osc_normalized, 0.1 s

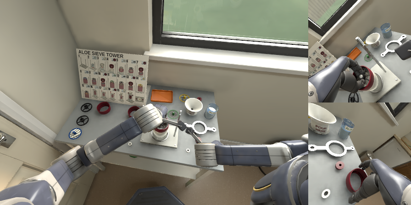R 294 -280 29, 0 0 -100, 42 -91 0, 92, tips 15 -6 125, 24 101 125, 7 100 125, -10 40 66, -21 39 59. L 419 -66 133, 0 0 -100, -92 38 0, 14, tips 15 -32 124, 23 -62 126, 7 -61 124, -10 -43 56, -22 -42 51. Base. Head -5 52. Camera 108 -8 683, 62 -5 -78, -9 -100 0

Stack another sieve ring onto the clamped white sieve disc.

[-0.002, 0.000, 0.001, 0.000, 0.000, 0.000, -0.91, 0.000, 0.000, 0.000, 0.000, 0.000, 0.000, 0.000, 0.000, 0.000, 0.000, 0.000, 0.000, 0.000, 0.000, 0.000, 0.002, 0.001, -0.022, 0.000, 0.000, 0.000, 0.99, 0.000, 0.000, 0.000, 0.000, 0.000, 0.000, 0.000, 0.000, 0.000, 0.000, 0.000, 0.000, 0.000, 0.000, 0.000, 0.000, 0.000, 0.000, 0.000, 0.000]
